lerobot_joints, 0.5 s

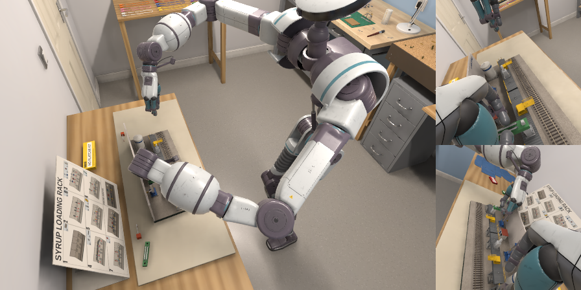R joints 102 66 -95 106 106 -51 -32, 641 -261 1083, 0 0 -100, 42 91 0, 10, tips 22 36 153, 23 80 155, 8 55 92. L joints 67 30 -50 87 82 -84 -36, 695 63 993, -13 7 -99, -13 99 9, 1, tips 24 -43 133, 27 -73 135, 8 -55 79. Torso joints 543. Base. Camera 686 809 1958, -21 -64 -74, -95 31 -1
{"right_j1.pos": 101.9, "right_j2.pos": 65.9, "right_j3.pos": -95.1, "right_j4.pos": 106.4, "right_j5.pos": 106.4, "right_j6.pos": -51.4, "right_j7.pos": -31.9, "right_grip.pos": 9, "right_thumb_x.pos": 21.6, "right_thumb_y.pos": 36.4, "right_thumb_z.pos": 153.0, "right_index_x.pos": 23.5, "right_index_y.pos": 79.8, "right_index_z.pos": 154.9, "right_middle_x.pos": 8.5, "right_middle_y.pos": 54.5, "right_middle_z.pos": 92.4, "left_j1.pos": 66.6, "left_j2.pos": 29.8, "left_j3.pos": -49.8, "left_j4.pos": 86.7, "left_j5.pos": 81.9, "left_j6.pos": -84.2, "left_j7.pos": -36.5, "left_grip.pos": 1, "left_thumb_x.pos": 24.1, "left_thumb_y.pos": -42.8, "left_thumb_z.pos": 133.1, "left_index_x.pos": 27.4, "left_index_y.pos": -73.4, "left_index_z.pos": 135.5, "left_middle_x.pos": 8.5, "left_middle_y.pos": -55.5, "left_middle_z.pos": 78.8, "t1.pos": 542.8, "forward.pos": 0.0, "left.pos": 0.0, "turn_left.pos": 0.0}

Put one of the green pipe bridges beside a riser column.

{"right_j1.pos": 101.6, "right_j2.pos": 69.8, "right_j3.pos": -94.5, "right_j4.pos": 103.4, "right_j5.pos": 113.1, "right_j6.pos": -55.6, "right_j7.pos": -44.7, "right_grip.pos": 9, "right_thumb_x.pos": 21.6, "right_thumb_y.pos": 36.0, "right_thumb_z.pos": 153.0, "right_index_x.pos": 23.5, "right_index_y.pos": 80.2, "right_index_z.pos": 154.9, "right_middle_x.pos": 8.4, "right_middle_y.pos": 54.7, "right_middle_z.pos": 92.2, "left_j1.pos": 66.4, "left_j2.pos": 29.9, "left_j3.pos": -49.8, "left_j4.pos": 86.7, "left_j5.pos": 81.8, "left_j6.pos": -84.1, "left_j7.pos": -36.6, "left_grip.pos": 3, "left_thumb_x.pos": 24.3, "left_thumb_y.pos": -41.0, "left_thumb_z.pos": 133.2, "left_index_x.pos": 27.3, "left_index_y.pos": -74.4, "left_index_z.pos": 135.6, "left_middle_x.pos": 8.5, "left_middle_y.pos": -55.5, "left_middle_z.pos": 78.7, "t1.pos": 542.6, "forward.pos": -0.2, "left.pos": 0.1, "turn_left.pos": 0.0}
